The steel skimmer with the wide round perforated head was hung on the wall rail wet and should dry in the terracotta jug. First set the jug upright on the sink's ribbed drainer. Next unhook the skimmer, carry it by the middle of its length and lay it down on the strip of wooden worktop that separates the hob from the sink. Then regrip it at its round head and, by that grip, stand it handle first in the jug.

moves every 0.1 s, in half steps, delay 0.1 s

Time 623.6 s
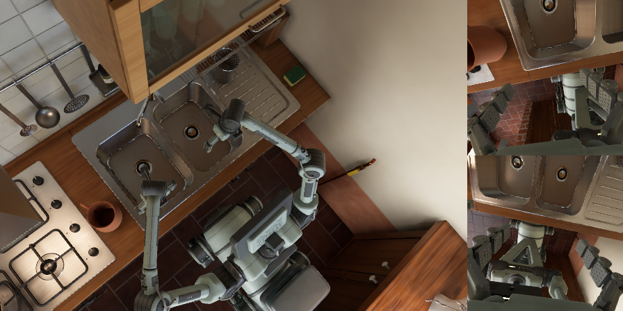C573 R536793342500600500577500564116e607772318 L483829295500600500577500564116e485790212

hold
R512498495497500503500 L492502501503498503500
R533492486492502509500e558496519 L479506503508492509500e484516491
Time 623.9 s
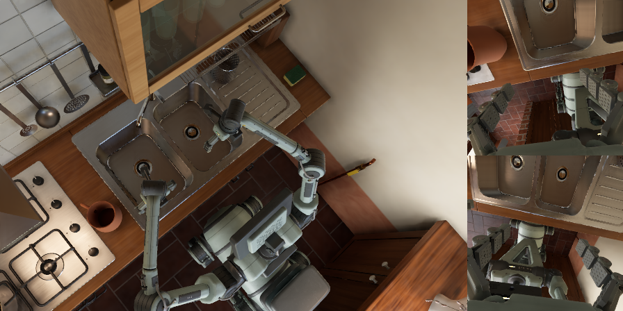C573 R537793342499600500577501564116e607772318 L483829295500600500577500564116e485790212

R559486474486504517500e598500540 L469508505511488515500e482522484
R577482466480504523500e623512556 L459512507516484519500e484520478
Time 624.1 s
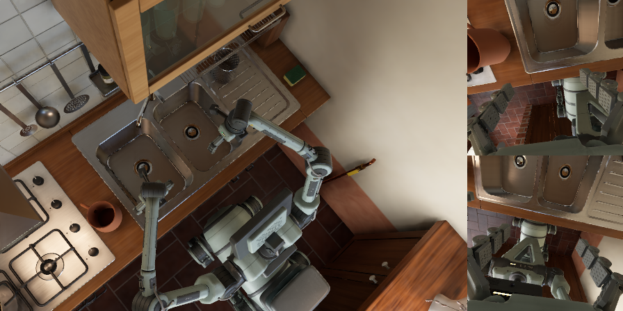C573 R541792340495600496577506563116e613772319 L480830295495600504574501567116e483791211

R588480460478502526500e632530564 L451514508519482524500e481526473
R593478456476502524500e627546568 L449514506520480525500e478530473
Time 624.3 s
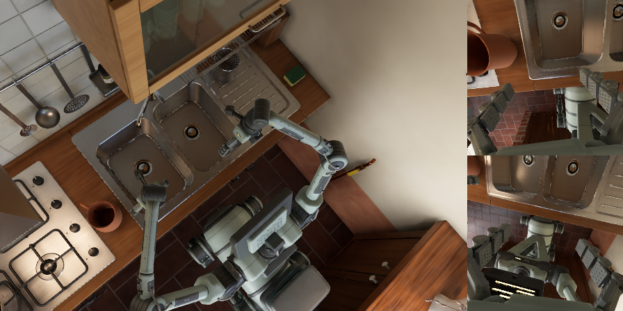C573 R550790336485598489577518561116e627773325 L475831296487599509569502572116e481794209

R591478459476504524500e610558566 L452512501519482524500e477534472
R585480463478504523500e591566563 L456510493517482526500e483532467
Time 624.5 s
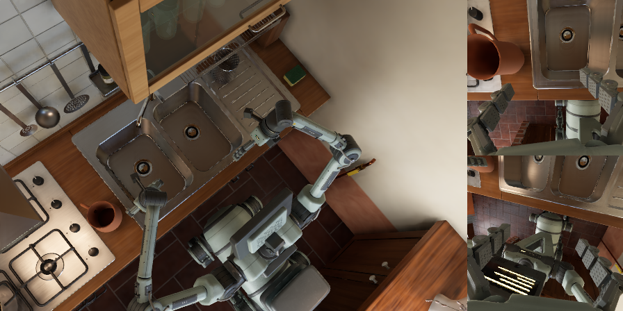C573 R560787331476595481575531558116e641777332 L469833297477596515564503577116e479797206

R572484469480502520500e566562552 L461512484519484527500e484534460
R552488476484502512500e542546537 L466510476519484527500e483540456
